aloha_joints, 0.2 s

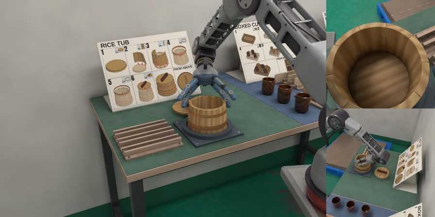R joints 70 52 79 22 101 -70, 555 -422 109, 10 82 -56, 99 -11 1, 126, tips 19 -92 136, 18 92 137, -18 78 145, -18 -78 145. Torso joints 360. Camera 723 543 562, -1 -90 -44, -100 4 -5
[1.217, 0.914, 1.376, 0.391, 1.756, -1.229, 1.00, 0.019, -0.092, 0.136, 0.018, 0.092, 0.137, -0.018, 0.078, 0.145, -0.018, -0.078, 0.145, 0.360]

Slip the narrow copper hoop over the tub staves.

[1.217, 0.904, 1.375, 0.392, 1.766, -1.225, 1.00, 0.019, -0.092, 0.136, 0.018, 0.092, 0.136, -0.018, 0.078, 0.145, -0.018, -0.077, 0.146, 0.360]
